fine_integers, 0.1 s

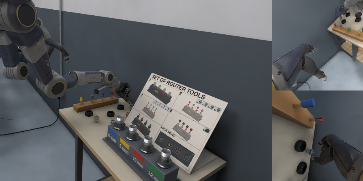R 674 -36 59, 55 -42 -72, 61 79 0, 25, tips 15 19 125, 15 74 125, 6 44 74, -10 40 66, -22 39 59. L 383 340 219, 0 0 -100, -98 19 0, 96, tips 15 12 123, 21 -106 124, 4 -106 125, -13 -107 122, -28 -104 102. Base. Camera -28 -929 529, 61 72 -34, 78 -61 11
67397,-3613,5859,7680,22774,-3137,2459,1530,1925,12458,1535,7402,12516,645,4366,7422,-1012,3992,6633,-2159,3861,5925,38333,33986,21891,19950,-24233,38,9600,1504,1199,12309,2110,-10566,12424,399,-10619,12530,-1255,-10691,12154,-2815,-10436,10223,0,0,0

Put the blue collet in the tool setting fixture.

67323,-3883,5807,6285,22040,-2941,2471,1521,1947,12457,1505,7438,12461,640,4371,7367,-1016,4001,6674,-2131,3854,5915,38338,33977,21893,19950,-24233,37,9600,1501,1195,12310,2112,-10563,12425,399,-10616,12531,-1257,-10691,12154,-2816,-10435,10223,9,4,1
